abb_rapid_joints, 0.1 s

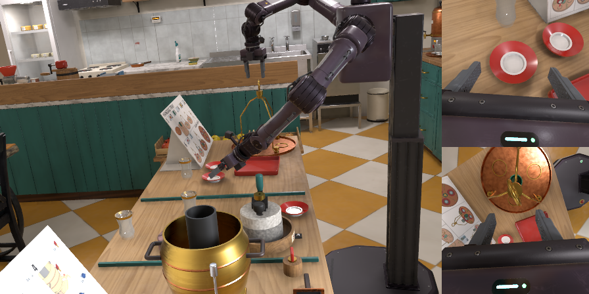R joints 130 30 -127 96 -76 30 69, 510 -201 360, -1 -8 -100, -98 20 0, 64. L joints 44 52 -89 86 6 -19 -107, 589 203 51, 74 -27 -62, -34 -94 0, 110. Torso joints 818. Base. Camera 88 1716 651, 29 -91 -30, -96 -28 -10
T_ROB_R: MoveAbsJ [129.6,29.8,-127.3,95.8,-76.2,29.9,69.1], vmax, fine, tool0;
T_ROB_R: g_MoveTo 63.8;
T_ROB_L: MoveAbsJ [43.9,51.7,-89.3,86.4,6.0,-18.8,-106.7], vmax, fine, tool0;
T_ROB_L: g_MoveTo 110.0;
Set_torso [818.2];
Set_base [0.0,0.0,0.0];

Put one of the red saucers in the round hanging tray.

T_ROB_R: MoveAbsJ [130.1,16.7,-131.0,91.1,-73.6,32.6,61.9], vmax, fine, tool0;
T_ROB_R: g_MoveTo 103.8;
T_ROB_L: MoveAbsJ [43.8,51.8,-89.3,86.5,6.1,-18.8,-106.8], vmax, fine, tool0;
Set_base [0.0,0.1,0.0];
